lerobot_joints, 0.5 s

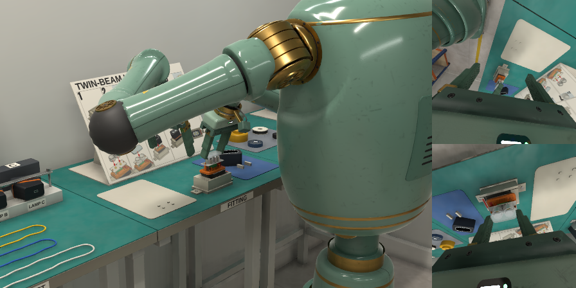R joints 46 7 -61 106 72 -136 118, 438 4 101, 36 2 -93, 1 100 2, 51. L joints 54 58 -53 125 110 -98 9, 394 194 170, 6 -35 -93, 98 17 0, 99. Torso joints 347. Base. Camera -591 1109 605, 64 -70 -31, -74 -68 0
{"right_j1.pos": 45.8, "right_j2.pos": 6.8, "right_j3.pos": -61.2, "right_j4.pos": 105.8, "right_j5.pos": 72.0, "right_j6.pos": -136.3, "right_j7.pos": 118.2, "right_grip.pos": 47, "left_j1.pos": 54.3, "left_j2.pos": 58.3, "left_j3.pos": -52.9, "left_j4.pos": 125.5, "left_j5.pos": 110.3, "left_j6.pos": -98.3, "left_j7.pos": 8.7, "left_grip.pos": 90, "t1.pos": 346.9, "forward.pos": 0.0, "left.pos": 0.0, "turn_left.pos": 0.0}

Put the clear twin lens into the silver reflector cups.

{"right_j1.pos": 45.2, "right_j2.pos": 7.3, "right_j3.pos": -61.5, "right_j4.pos": 105.5, "right_j5.pos": 70.3, "right_j6.pos": -133.9, "right_j7.pos": 116.8, "right_grip.pos": 43, "left_j1.pos": 54.3, "left_j2.pos": 58.3, "left_j3.pos": -52.9, "left_j4.pos": 125.5, "left_j5.pos": 110.2, "left_j6.pos": -98.3, "left_j7.pos": 8.7, "left_grip.pos": 90, "t1.pos": 346.9, "forward.pos": 0.2, "left.pos": -0.1, "turn_left.pos": 0.0}
